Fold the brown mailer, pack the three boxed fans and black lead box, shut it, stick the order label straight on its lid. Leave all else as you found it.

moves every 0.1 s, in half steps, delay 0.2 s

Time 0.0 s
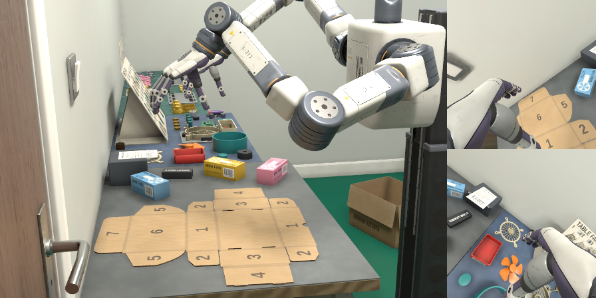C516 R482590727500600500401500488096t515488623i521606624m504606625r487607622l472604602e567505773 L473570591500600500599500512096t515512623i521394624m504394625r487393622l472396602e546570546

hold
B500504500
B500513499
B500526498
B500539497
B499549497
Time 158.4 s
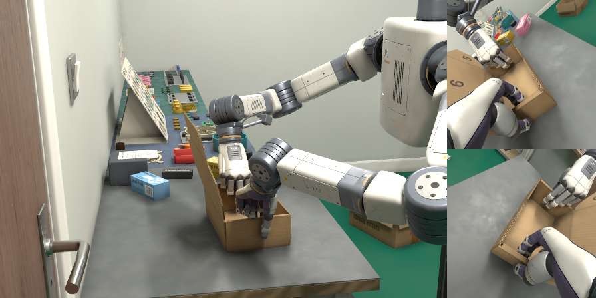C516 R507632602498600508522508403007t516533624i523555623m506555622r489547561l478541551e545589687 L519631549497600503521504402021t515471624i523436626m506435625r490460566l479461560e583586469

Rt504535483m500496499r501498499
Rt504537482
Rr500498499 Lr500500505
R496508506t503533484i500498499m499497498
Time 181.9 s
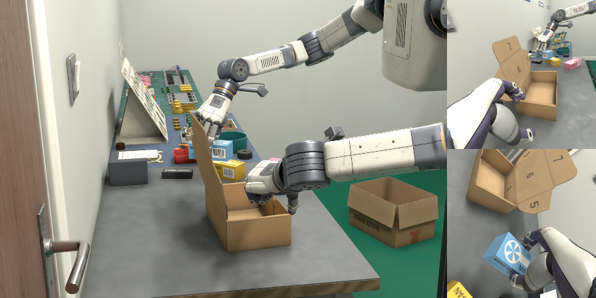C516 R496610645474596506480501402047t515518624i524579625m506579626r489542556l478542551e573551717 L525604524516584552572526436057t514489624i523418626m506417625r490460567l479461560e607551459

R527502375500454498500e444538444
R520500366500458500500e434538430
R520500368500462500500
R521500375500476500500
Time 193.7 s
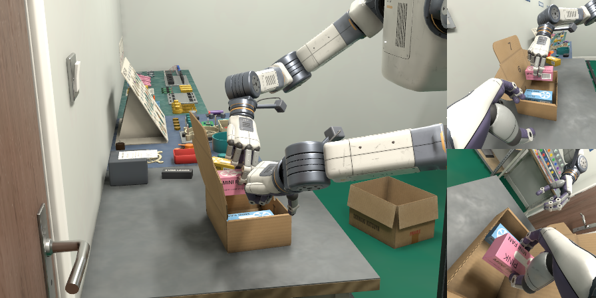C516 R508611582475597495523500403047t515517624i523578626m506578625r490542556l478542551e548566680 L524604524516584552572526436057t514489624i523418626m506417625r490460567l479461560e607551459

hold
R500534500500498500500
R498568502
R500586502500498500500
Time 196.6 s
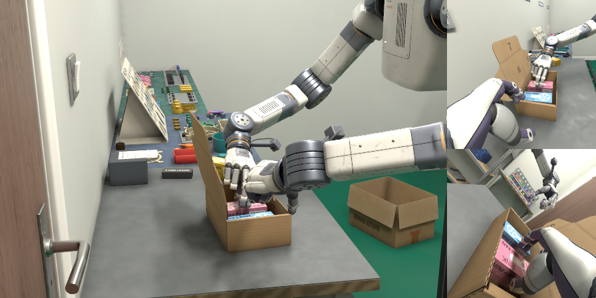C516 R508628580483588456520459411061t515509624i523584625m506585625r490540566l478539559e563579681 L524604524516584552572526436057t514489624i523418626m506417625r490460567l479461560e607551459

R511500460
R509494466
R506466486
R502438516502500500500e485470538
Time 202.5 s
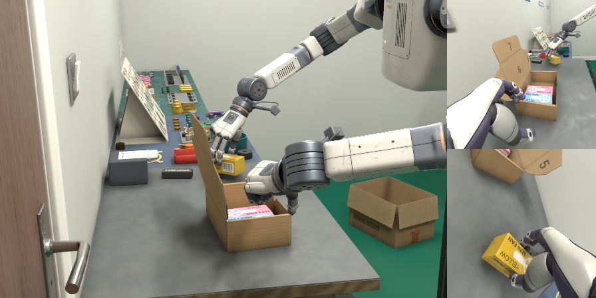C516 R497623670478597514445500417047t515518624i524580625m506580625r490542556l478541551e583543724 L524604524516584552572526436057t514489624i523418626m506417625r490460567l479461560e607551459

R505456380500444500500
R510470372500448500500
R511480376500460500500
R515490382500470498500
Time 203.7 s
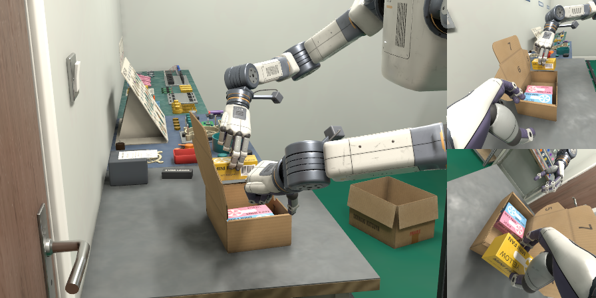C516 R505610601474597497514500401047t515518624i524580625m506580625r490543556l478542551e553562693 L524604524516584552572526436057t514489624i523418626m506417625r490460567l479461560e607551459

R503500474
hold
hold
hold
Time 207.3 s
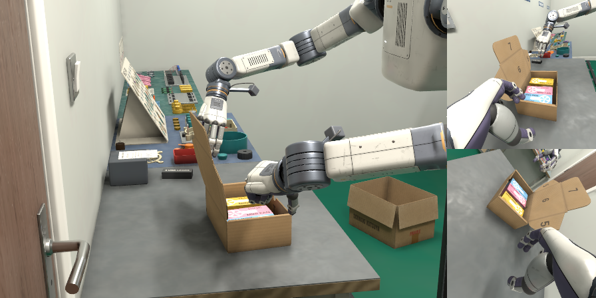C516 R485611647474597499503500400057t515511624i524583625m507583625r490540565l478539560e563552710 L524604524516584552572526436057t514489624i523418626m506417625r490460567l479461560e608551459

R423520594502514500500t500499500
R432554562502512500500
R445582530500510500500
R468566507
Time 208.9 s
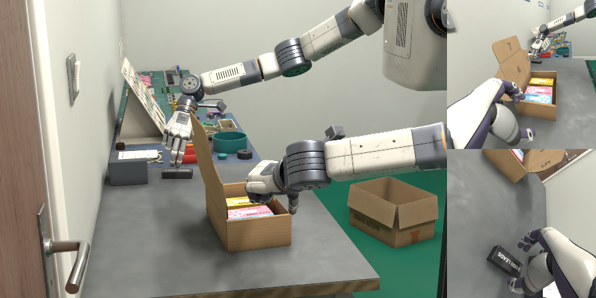C516 R462634670474597501493499400059t515510624i524584625m507584625r490540566l478539560e548559690 L524604524516584552572526436057t514489624i523418626m506417625r490460567l479461560e607551459

hold
hold
Rt500501500
R500502500t500505500i500498500m500498500r500500499l501500499
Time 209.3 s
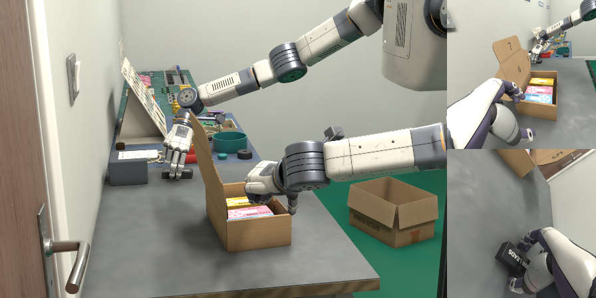C516 R462638670474597501493499400059t515510624i524584625m507584625r490540566l478539560e546560686 L524604524516584552572526436057t514489624i523418626m506417625r490460567l479461560e607551459

Rt500503500m500497500r500499500l501500500
Rt500504500i500498500m500498500r500500499
Ri500496500m500496500r500500501
Rt500504500i500498500m500499500r500501500
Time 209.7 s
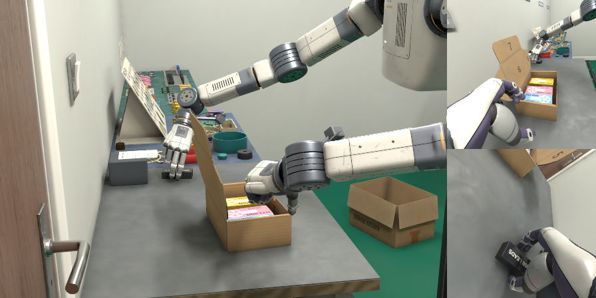C516 R462638670474597502493500400053t515513624i524582625m507582625r490540566l479539560e546560686 L524604524516584552572526436057t514489624i523418626m506417625r490460567l479461560e607551459

Rt500501500i500498500m500497500
Rt500504500i500498500r500500499
Rt500502500i500496500m500496500r500499500
Rt500503500i500498500m500499500
Rt500501500i500498500m500498500
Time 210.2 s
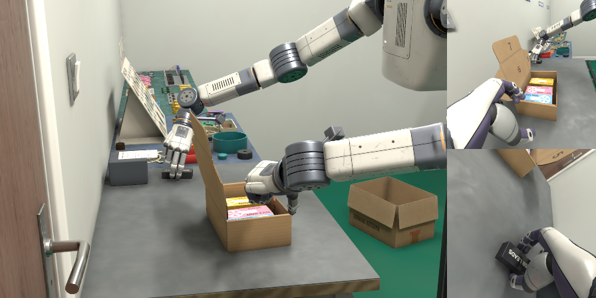C516 R462638670474597502493500400046t515517624i524578625m507578625r490540566l479539560e546560686 L524604524516584552572526436057t514489624i523418626m506417625r490460567l479461560e607551459

Rt500504500i500498500
Rt500502500i500496500m500496500
Rt500503500i500498500m500499500r500501500
Rt499500500i500498500m500498500
Rt500504500i500498500l500500499
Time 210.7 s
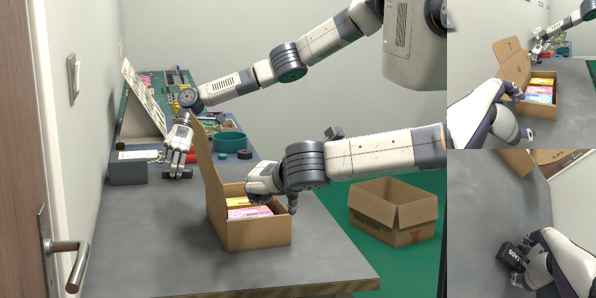C516 R462638670474597502493500400038t515521624i524573625m507574625r490540566l479539560e546560686 L524604524516584552572526436057t514489624i523418626m506417625r490460567l479461560e607551459

Rt500502500i500497500m500496500l500499500
Rt500504500m500499500
Rt500508498i500496499m500496499r500500498l500500498
Rt501512498i499494499m500495499r500500497l501500497
Rt501509498
Rt501509498r500500497l501500497
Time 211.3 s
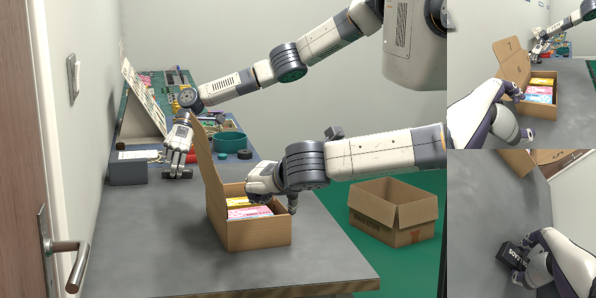C516 R462638670474597502493500400031t515525624i524571625m507572625r490541565l479539558e546560686 L524604524516584552572526436057t514489624i523418626m506417625r490460567l479461560e607551459

Rt501510498i500493499m499495499r500500497
Rl500500498
Rr499500497l500500498
hold
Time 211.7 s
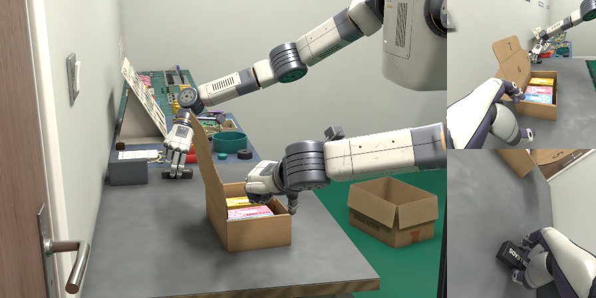C516 R462638670474597502493500400029t515525624i524570625m506570625r491540561l479539555e546560686 L524604524516584552572526436057t514489624i523418626m506417625r490460567l479461560e607551459

Rm500496499r500501497l500501498
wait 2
R500464502r500501498l500501499e511486532
R502430502
R504412502
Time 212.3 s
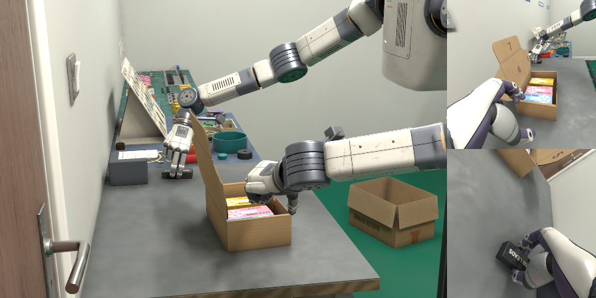C516 R462636670474597502493500400030t515525624i524569625m506570625r490541557l479540552e547559688 L524604524516584552572526436057t514489624i523418626m506417625r490460567l479461560e607551459

R508418494500498500500r499501499l500501499
R521432475500496500500
R539450451500492500500
R562476426500490500500e539494541
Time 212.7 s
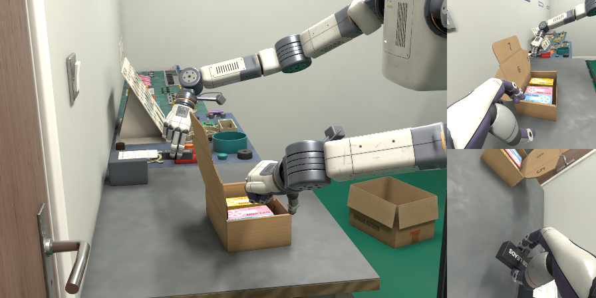C516 R465618667474596502495500400030t515525624i524569625m506570625r490542556l478542551e553554699 L524604524516584552572526436057t514489624i523418626m506417625r490460567l479461560e607551459

R579490410500486500500e537498535
R587498400498486500500e533502527
R587500398498486500500
R585500396498484498500
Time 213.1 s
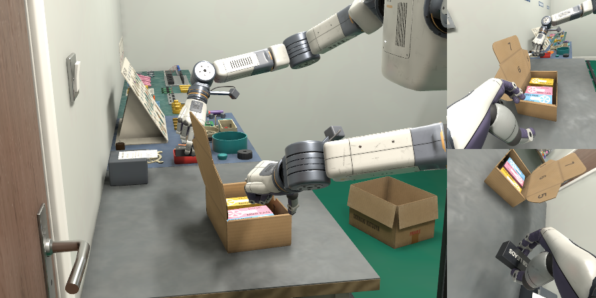C516 R478616652474596500503501400030t515525624i524569625m506570625r490542556l478542551e560554707 L524604524516584552572526436057t514489624i523418626m506417625r490460567l479461560e607551459

R583500398500484498500
R581500394500484500500
R575500394498486500500
R555500395498488500500
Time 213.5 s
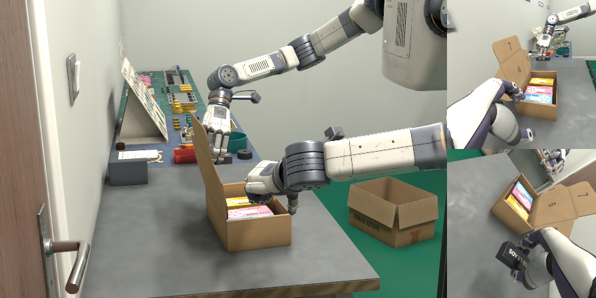C516 R496616630474596497513501401030t515525624i524569625m506570625r490542556l478542551e563556707 L524604524516584552572526436057t514489624i523418626m506417625r490460567l479461560e607551459

R535500393500492500500
R521500393500494500500e460524443
R513498390500494500500
R511498390498494500500
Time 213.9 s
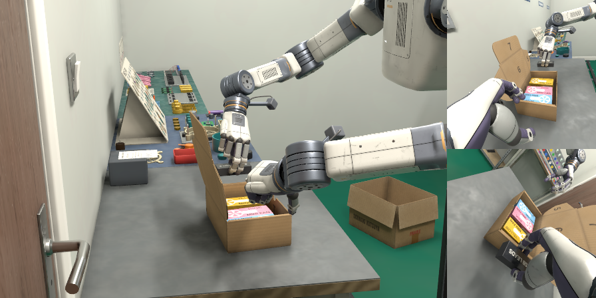C516 R504616608474596495520501402030t515525624i524569625m506570625r490542556l478542551e557561698 L524604524516584552572526436057t514489624i523418626m506417625r490460567l479461560e607551459

R511500398498494500500
R508500434
hold
R500498498500500500500
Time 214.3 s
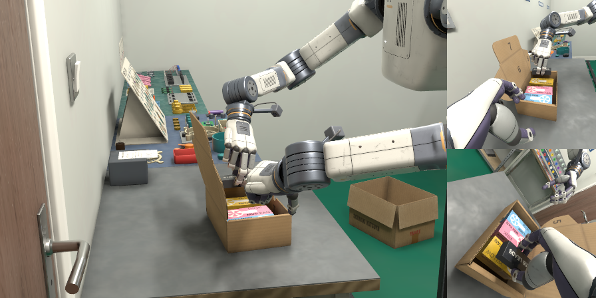C516 R507616589475597494524500403030t515525624i524569625m506570625r490542556l478542551e551566685 L524604524516584552572526436057t514489624i523418626m506417625r490460567l479461560e607551459

R500500502
hold
R498514502 L500504498510492498500t501502500i500497500m500497500
R498540502500502500500 L500512494526478499500
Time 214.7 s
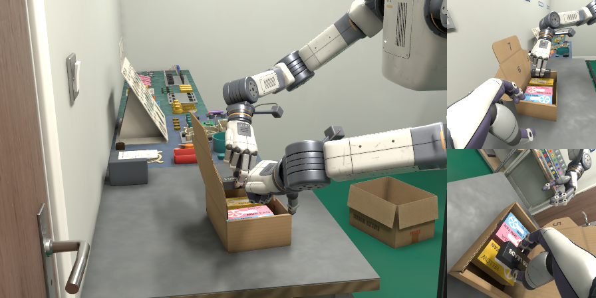C516 R506616588474596494524500403030t515525624i524569625m506570625r490542556l478542551e550566685 L524604524516583553572526436057t514490624i523418626m506417625r490460567l479461560e607551459

R500552502 L500518490538466499500t500504500i500495500m500496500
R502542502500502500500 L500520488542462499500
R502524500 L498522488542462499500t500505500i500496500m500496500
L498522490542464499500e559576550
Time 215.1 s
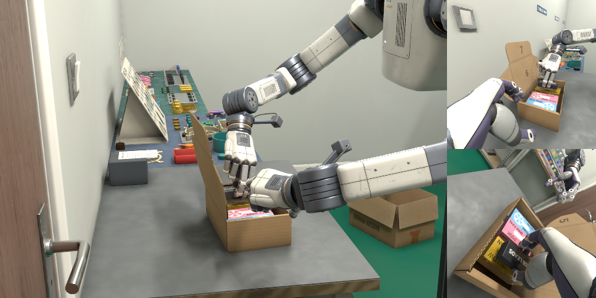C516 R506624589475597494522500403030t515525624i524569625m506570625r490542556l478542551e552569684 L524606523504569572583538459065t515493624i524413626m507413625r490460567l479461560e615557462

L498522490542462499500t500505500i500496500m500495500e564590570
L500522490542462497500e564592586
L502518492534470499500e548570573
Le523536541
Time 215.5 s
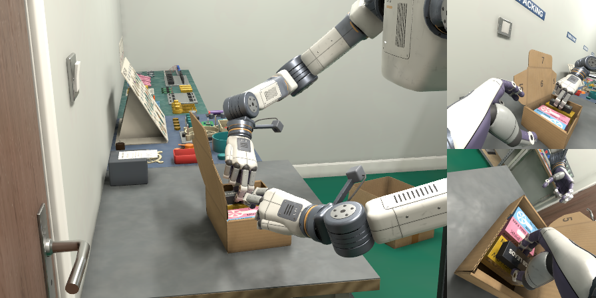C516 R506625589475597494522500402030t515525624i524569625m506570625r490542556l478542551e553569683 L523610521481542589590543499075t515498625i524408626m507408625r490460567l479461560e627573474

L500502500504496500500
hold
hold
R500500500
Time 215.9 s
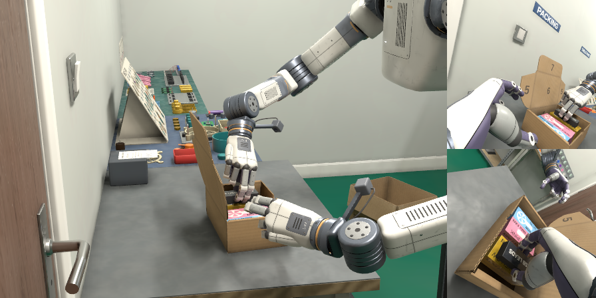C516 R506625589475597494522500402030t515525624i524569625m506570625r490542556l478542551e553569684 L523611521477538590590543505076t515499625i524408626m507408625r490460567l479461560e631578480

hold
L498498500
L498498500
hold
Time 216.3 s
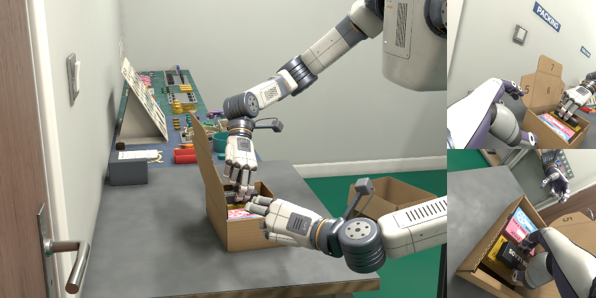C516 R506625589475597494522500402030t515525624i524569625m506570625r490542556l478542551e553569683 L523611521477538590590543504076t515499625i524408626m507408625r490460567l479461560e631578480

hold
R500502500
R500506500
R500508500
L500500500
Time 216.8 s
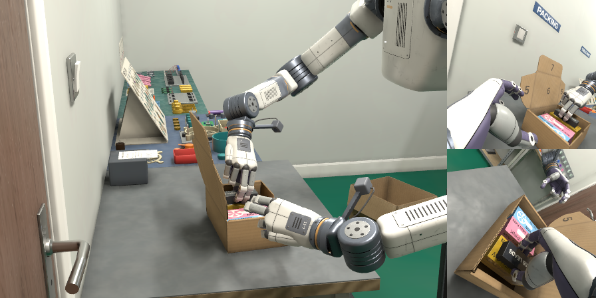C516 R506626589474596494522500403029t515525624i524569625m506570625r490542556l478542551e553569683 L523611521477538590590543504076t515499625i524408626m507408625r490460567l479461560e631578480

hold
hold
L454512501e459524523
R500508502 L414524506
R500510500 L403526519
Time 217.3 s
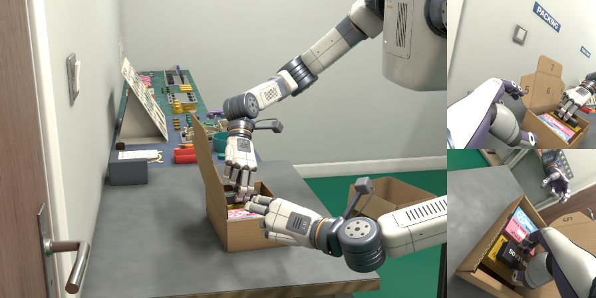C516 R506626589474596494522500403029t515525624i524569625m506570625r490542556l478542551e553569683 L520611521477538590590544504076t515499625i524408626m507408625r490460567l479461560e628579481

R500512502 L429522530
L481512541500498500500
L529504545500498502500
R500510502 L559500546506500504500
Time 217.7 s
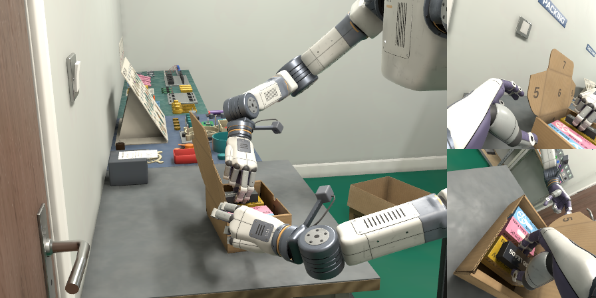C516 R506626588474596493522499403029t515525624i524569625m506570625r490542556l478542551e553570683 L506616527478538590590543504076t515499625i524408626m507408625r490460567l479461560e615585488

R500510502 L561498544512500506500e561512522
L547498553512494506500
L526498561510490504500i501500500
L503502554516490482500t500493501i501504501m500504500r500500499l500500499
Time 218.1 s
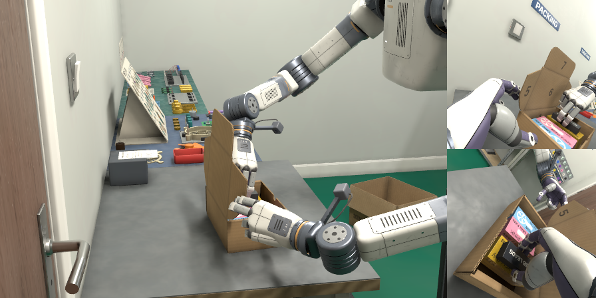C516 R506626588474596493522499403029t515525624i524569625m506570625r490542556l478542551e553570683 L517615536474532591588546509077t515499625i523406625m507408625r490460567l479461560e626588492

L485510538525494461500r500500497l500500498e494504506
L475518523527498455500t500493500i500505501m500504500l500500498
L477526519523498461500t500494500i500505500m500503500r500500497l500500498
R500512504 L486530514513500474500t500494499i500507500m500503499r500499498l500500498
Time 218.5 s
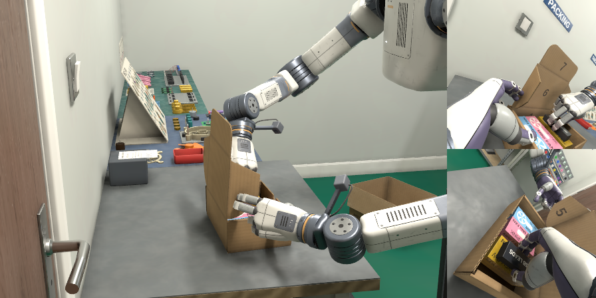C516 R506626588474596494522499403029t515525624i524568625m506570625r490542556l478542551e553570683 L516616544474523594595526520069t515492625i524406626m507411625r490460564l479461558e628589495

R500512504 L494534510t501493499i500509500m500505499r500499498
L498538510t500506499i500505500m500499500r500500502l500500502
L500536510i499505500m500497501r500501503l500500502
L500528510t495511500i499505500
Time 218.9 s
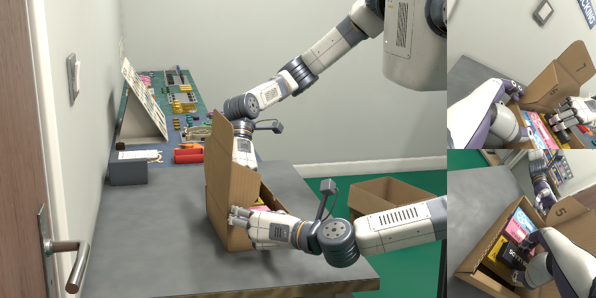C516 R506626588474596493522499403029t515525624i524568625m506569625r490542556l478542551e553570683 L514621544475519595596514523060t519486624i525408625m507414624r490459563l479461557e625590496

Lt492512500i498506501m498496502r500500502l500500501
Lt489513500m497495502
Lt487513499i498507501
Lt485513498m496496501l501500501
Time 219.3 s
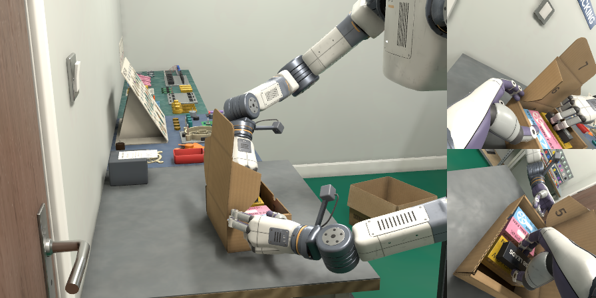C516 R506626588474596493522499402029t515525624i524568625m506569625r490542556l478542551e553570683 L514622544475518595596515523064t523490625i524409625m510412625r490460566l478461559e625591498

L502510508t483514498i499507500m495496501
L504490502t482514497i499508500
L508480494t481513497m494498500
L512480484t492499499i501503500m499502499r500500499
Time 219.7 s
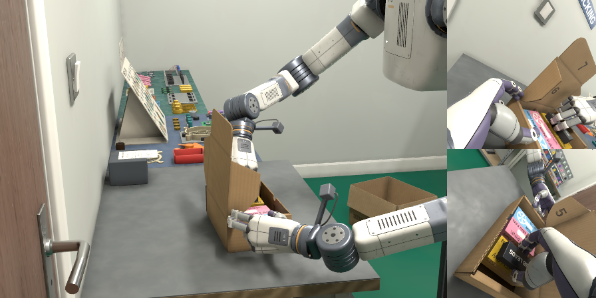C516 R506626588474596493522499403029t515525624i524568625m506569625r490542556l478542551e553570683 L514621544475519595596514523071t519496625i522410625m506409626r490460566l479461560e625590496

L516492490t501484501i501505501m501508499r500500497l500500498
R500510504t502511498i498495499m501496499r500501500 L512498512t507472500i501509500m502512498l500500497e508496496
L507508528t505484500i501506500m501507499r500500497e504502506
L501518526t502510500i501500500m501495501r500500502l500500502
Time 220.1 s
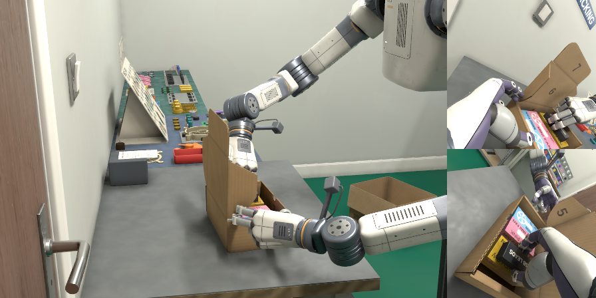C516 R506626588474596493522499403029t515525624i524568625m506569625r490543556l478542551e553570683 L517618543476520595597514522057t513486625i523412626m505416625r490460564l479461558e628588493

L499528520i501498500m501492501r500500502l500500502
L498532510
R498512502 L498530506t497508500i500499500r500500501l500500501
L500526506t493509499i500499500
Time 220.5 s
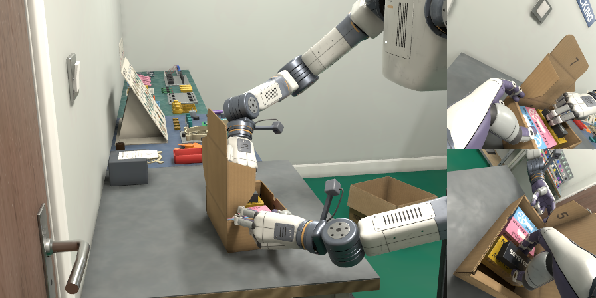C516 R507626589474596494522500403029t514525624i522569625m507569625r490543556l478542551e553570683 L517622546476519595597514522062t521489625i524411625m508412625r490460565l479461559e627590496

Lt490510499
Lt487511499
Lt485512498
R498514502 Lt484513498i499500500m496498501
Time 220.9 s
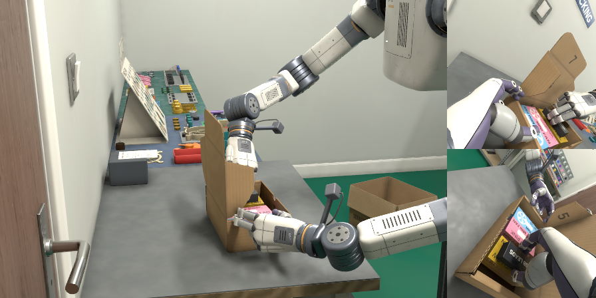C516 R507626588474596494522500403029t514525624i522568625m507569625r490543556l478542551e553570683 L517622546476519595596515522063t523490625i524411625m510412625r490460566l479461560e627590497

R498512502 Lt482513498
R496504502t503515497i500493499m499494498 Lt480514497i499501500m495498501
R498508502t503516496i500493498 Lt479514497
Rt502508498i500496499m500497499 Lt478515496m495497500
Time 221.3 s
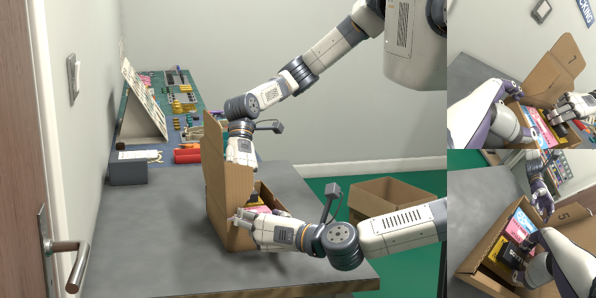C516 R507626588474596494522500403029t514525624i523569625m507569625r490543556l478542551e553570683 L517622546476518595596515522064t522491625i524411625m509412625r490460566l479461560e627590497

R500508504t500499500i499500500m501500500 Lt477515496m494497500
R498506504t500498500i499502500m501502500 Lt476515495m494496500
R498504504t500497500i500503500m500503500 Lt475515495
R498502502i500502500m500502500 Lm495495501
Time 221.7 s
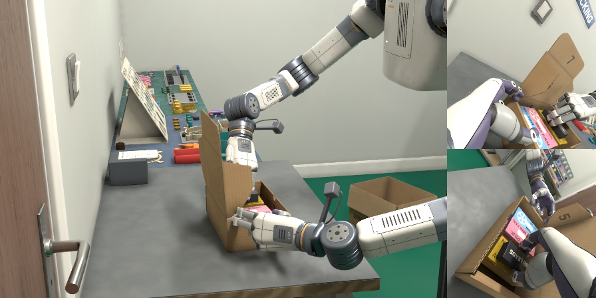C516 R507626589474596494522500403032t514523624i522570625m507571625r490543556l478542551e553570683 L517621546476518595597514522065t520492624i523411625m506413625r490460566l479461560e627590497

Rt500497500i500504500m500503500 L504528504t475514494
R502484502t500493500i501509500m500506500r500499502l500499501
R510456502i501511500m499506500r500498506l501498505 Lt476513494m496494501
R521438521498506494500t501494500i501507500m499506500r500499505 Lt478513494i501501500
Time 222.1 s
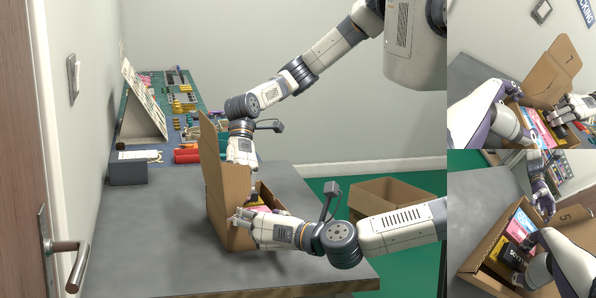C516 R507625589474597494522500402040t514519624i522574625m507575625r490543556l478541551e553569684 L517621546476518595597514522066t519493624i523411625m506413625r490460566l479461560e627590497

R535438553492518484500i501502500r500499502l500499503 Lt479511495m496494501
R536450587485530474500r500498504l500500502 Lt480511495i502501501m496493501
R531460607477538467500r500499505 Lt482511496
R513466608471538461500 Lt481512495
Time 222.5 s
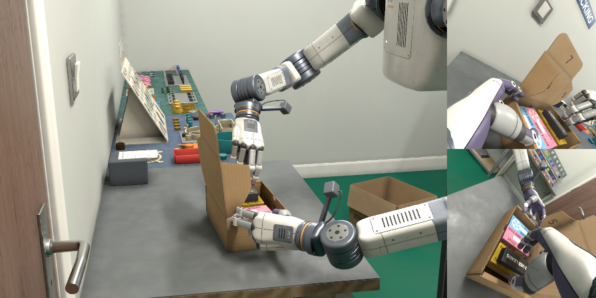C516 R515612601485598490507491401052t515514624i524581625m506580625r490540563l478540556e558564696 L517621547475518595596514522066t520492624i524411626m506412626r490460566l479461560e627590497

R489472598465536455500r500500502l500500502 Lt482512496i501502500m496494500
R468478585459534455500r500500501 Lt484513496
R454482579457534455500 Lt485513497
R444484568459532459500l501500501 Lt487513497
